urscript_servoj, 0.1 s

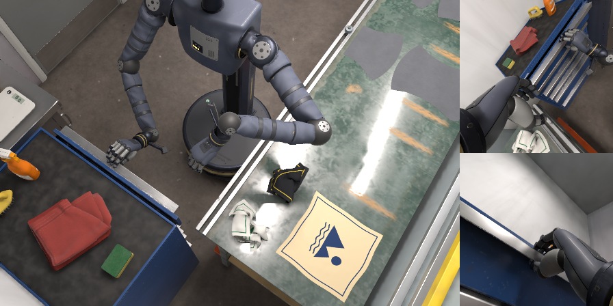R joints 35 19 -74 72 -92 -76 126, 638 -87 118, 100 -4 -8, 8 0 100, 13, tips 16 34 123, 21 62 124, 4 63 123, -13 63 122, -28 65 109. L joints 61 66 -49 128 71 -76 30, 469 220 252, 0 0 -100, -89 46 0, 46, tips 14 -17 125, 21 -77 125, 4 -77 125, -12 -78 121, -27 -80 109. Torso joints 710. Base. Camera 852 605 1581, -31 -22 -92, -54 84 -2
servoj([0.6022, 0.3377, -1.2930, 1.2505, -1.6134, -1.3183, 2.2050]) # right
rq_move(219) # right
set_thumb([0.016, 0.034, 0.123]) # right
set_index([0.021, 0.062, 0.124]) # right
set_middle([0.004, 0.063, 0.123]) # right
set_ring([-0.013, 0.063, 0.122]) # right
set_little([-0.028, 0.065, 0.109]) # right
servoj([1.0652, 1.1454, -0.8500, 2.2308, 1.2411, -1.3304, 0.5171]) # left
rq_move(134) # left
set_thumb([0.014, -0.017, 0.125]) # left
set_index([0.021, -0.077, 0.125]) # left
set_middle([0.004, -0.077, 0.125]) # left
set_ring([-0.012, -0.078, 0.121]) # left
set_little([-0.027, -0.080, 0.109]) # left
set_torso([0.710])
set_base([0.000, 0.000, 0.0000])

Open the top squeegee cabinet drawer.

servoj([0.5725, 0.3646, -1.2932, 1.3262, -1.6098, -1.3237, 2.1570]) # right
rq_move(255) # right
set_thumb([0.019, 0.061, 0.111]) # right
set_index([0.021, 0.051, 0.119]) # right
set_middle([0.004, 0.060, 0.121]) # right
servoj([1.0644, 1.1512, -0.8478, 2.2395, 1.2420, -1.3294, 0.5213]) # left
set_thumb([0.015, -0.017, 0.125]) # left
set_ring([-0.012, -0.077, 0.121]) # left
set_little([-0.027, -0.079, 0.109]) # left
